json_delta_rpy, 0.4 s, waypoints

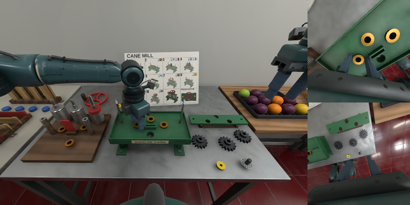R 387 -347 251, 0 0 -100, -4 -100 0, 47. L 433 63 82, -1 0 -100, -79 -62 1, 40. Base. Head 0 38. Camera 115 0 432, 79 0 -61, 0 -100 0

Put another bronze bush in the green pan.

{"right": {"position": {"x": -0.1, "y": 0.0, "z": 0.1}, "rotation": {"roll": -0.1, "pitch": 0.0, "yaw": 0.0}}, "left": {"position": {"x": 1.1, "y": 0.0, "z": 10.9}, "grip": 0.37}, "base": {"forward": 0.2, "left": 0.0, "turn_left": 0.0}, "head": {"pan": -0.1, "tilt": 0.0}}
